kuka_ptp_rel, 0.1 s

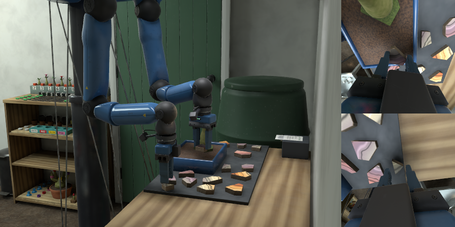R joints 15 -13 111 0 -98 -17, 342 -287 59, 0 0 -100, 3 -100 0, 38. L joints -39 11 95 0 -105 111, 405 -50 112, 0 0 -100, 95 -31 0, 41. Torso joints 772. Base. Camera 782 -1490 546, -32 92 -20, 94 33 -1

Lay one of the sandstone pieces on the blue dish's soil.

L: PTP_REL {A1 -3.38, A2 -1.82, A3 2.47, A4 -0.41, A5 -0.60, A6 7.70}
L: GRIP(31.8)
